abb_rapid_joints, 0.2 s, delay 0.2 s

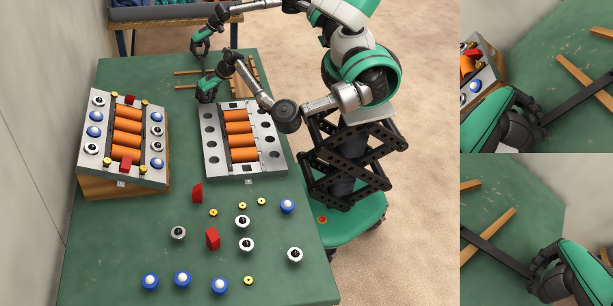R joints 70 74 -60 93 70 -55 20, 590 -415 18, 0 0 -100, 100 0 0, 14, tips 15 31 125, 24 59 126, 6 60 125, -10 40 66, -21 39 60. L joints 79 8 -71 83 31 -87 66, 587 -75 16, 0 0 -100, -100 0 0, 14, tips 15 -30 125, 24 -58 126, 6 -59 125, -10 -40 66, -22 -39 60. Torso joints 187. Base. Camera 657 1311 1061, -8 -71 -70, -99 12 0
T_ROB_R: MoveAbsJ [70.3,74.2,-59.9,92.9,70.0,-55.2,20.0], vmax, fine, tool0;
T_ROB_R: g_MoveTo 13.6;
T_ROB_R: Set_thumb [15.1,31.0,124.6];
T_ROB_R: Set_index [23.8,59.2,125.8];
T_ROB_R: Set_middle [6.1,60.0,125.5];
T_ROB_R: Set_ring [-10.0,39.9,66.1];
T_ROB_R: Set_little [-21.1,39.0,59.5];
T_ROB_L: MoveAbsJ [78.9,7.6,-70.5,82.9,31.2,-87.5,66.0], vmax, fine, tool0;
T_ROB_L: g_MoveTo 13.7;
T_ROB_L: Set_thumb [15.2,-30.0,124.6];
T_ROB_L: Set_index [24.2,-58.3,126.0];
T_ROB_L: Set_middle [6.4,-59.1,124.7];
T_ROB_L: Set_ring [-10.3,-40.1,65.7];
T_ROB_L: Set_little [-21.6,-38.6,59.8];
Set_torso [187.4];
Set_base [0.0,0.0,0.0];

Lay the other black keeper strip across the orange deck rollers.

T_ROB_R: MoveAbsJ [71.1,74.3,-59.3,93.1,70.6,-56.7,19.6], vmax, fine, tool0;
T_ROB_R: g_MoveTo 0.0;
T_ROB_R: Set_thumb [16.1,45.0,120.6];
T_ROB_R: Set_index [22.8,54.2,123.8];
T_ROB_R: Set_middle [6.0,55.0,123.5];
T_ROB_R: Set_ring [-9.9,39.9,60.9];
T_ROB_R: Set_little [-20.1,39.0,56.1];
T_ROB_L: MoveAbsJ [79.7,7.4,-69.8,83.3,31.9,-88.6,65.6], vmax, fine, tool0;
T_ROB_L: g_MoveTo 0.0;
T_ROB_L: Set_thumb [16.2,-45.0,120.6];
T_ROB_L: Set_index [22.9,-53.5,122.6];
T_ROB_L: Set_middle [5.4,-53.1,122.7];
T_ROB_L: Set_ring [-10.3,-40.1,60.6];
T_ROB_L: Set_little [-20.1,-39.9,54.9];
Set_base [0.0,-0.1,0.0];
